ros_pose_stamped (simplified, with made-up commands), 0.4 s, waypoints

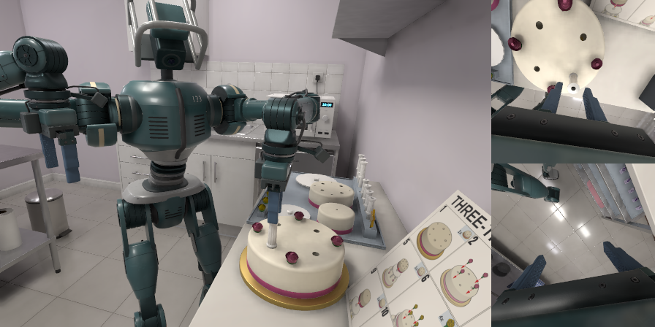R 302 -308 252, 0 0 -100, 96 29 0, 110. L 529 61 165, 0 0 -100, 67 -74 0, 40. Base. Camera 927 -282 438, -79 53 -30, 54 84 4
right_pose: {position: {x: 0.3016, y: -0.3077, z: 0.2524}, orientation: {x: 0.595, y: 0.803, z: -0.002, w: 0.001}}
right_gripper: {position: 0.1100}
left_pose: {position: {x: 0.5294, y: 0.0611, z: 0.1655}, orientation: {x: -0.934, y: -0.357, z: -0.001, w: 0.001}}
left_gripper: {position: 0.0399}
base: {forward: 0.0000, left: 0.0000, turn_left: 0.000}

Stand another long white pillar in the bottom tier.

right_pose: {position: {x: 0.3016, y: -0.3076, z: 0.2524}, orientation: {x: 0.595, y: 0.803, z: -0.002, w: 0.001}}
left_pose: {position: {x: 0.5072, y: 0.1311, z: 0.1912}, orientation: {x: -0.935, y: -0.356, z: -0.002, w: 0.001}}
base: {forward: 0.0002, left: -0.0001, turn_left: 0.000}
